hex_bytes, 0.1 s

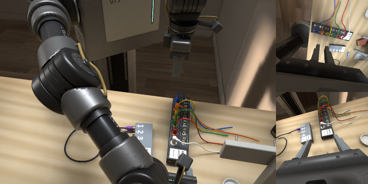R 79 516 282, 15 54 83, 98 0 -18, 77. L 110 387 510, 0 100 0, -19 0 -98, 17. Base. Camera 586, 0 68 73, 100 0 0

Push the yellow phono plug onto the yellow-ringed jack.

done
